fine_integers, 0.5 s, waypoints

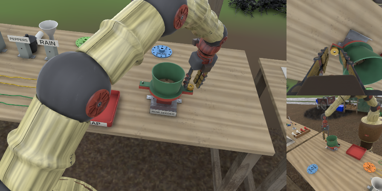R 671 -437 125, 19 7 -98, -35 94 0, 42. Camera -123 -202 829, 71 -3 -71, 2 -100 5
67105,-43694,12540,-5195,28964,490,4216

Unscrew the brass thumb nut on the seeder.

67139,-43426,11492,-5111,28988,516,216
